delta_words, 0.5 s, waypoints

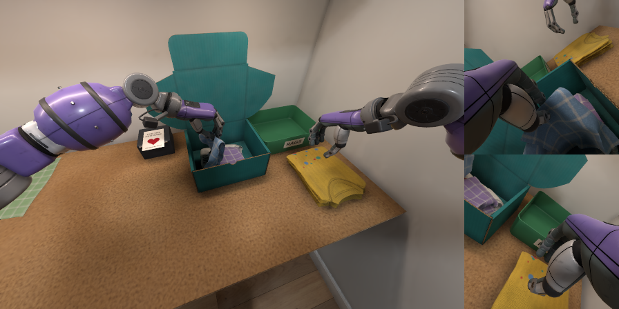R 250 299 317, -1 100 1, -34 -2 94, 36, tips 15 22 124, 21 73 125, 4 72 125, -13 73 122. L -58 312 381, 27 96 8, -91 28 -29, 0, tips 16 -43 122, 20 -58 125, 4 -58 124, -13 -55 122. Base. Head 0 46. Camera 462, 0 72 70, 100 0 0

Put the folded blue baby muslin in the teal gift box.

R right 0 close 1t500500500i500500500m500500500r500500500 L right 49 down 36 away 15 tipaway 1 tipright 2 close 1t500492497i500508497m500502499r500500500 B500500500 E500501
